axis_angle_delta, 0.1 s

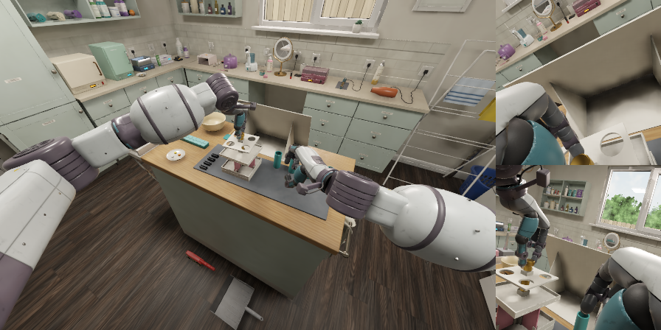R 574 -131 212, 43 36 -83, 90 -8 44, 20, tips 24 30 133, 25 86 135, 9 55 93. L 802 34 216, 3 -2 -100, -98 20 -3, 10, tips 19 -37 153, 24 -81 155, 9 -55 87. Base. Head 0 43. Camera 132 0 648, 73 0 -68, 0 -100 0

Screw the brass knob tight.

right position: 0.0 0.0 0.0; thumb: 0.0 0.0 0.0; index: 0.0 0.0 0.0; middle: 0.0 0.0 0.0
left position: 0.0 0.0 -0.1; rotation: 0.33 0.90 -0.27 0.1; gripper: 0.0; thumb: -0.4 -1.4 -0.2; index: 0.6 1.3 -0.3; middle: 0.0 0.0 -0.1
base: 0.0 0.0 0.0
